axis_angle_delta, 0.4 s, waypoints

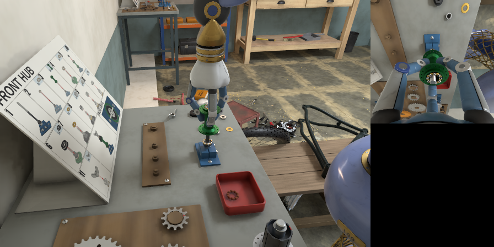R 363 -293 116, -1 0 -100, -70 71 1, 18, tips 0 -15 147, 16 9 146, -16 9 146. Base. Camera 619 215 451, -31 -79 -53, -93 37 -1

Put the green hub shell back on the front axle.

position: 0.1 0.0 -3.2; rotation: -0.75 -0.66 0.06 0.2; gripper: 0.3; thumb: 0.0 0.8 -0.4; index: -1.1 -0.6 -0.6; middle: 1.0 -0.5 -0.5
base: 0.0 0.0 0.0
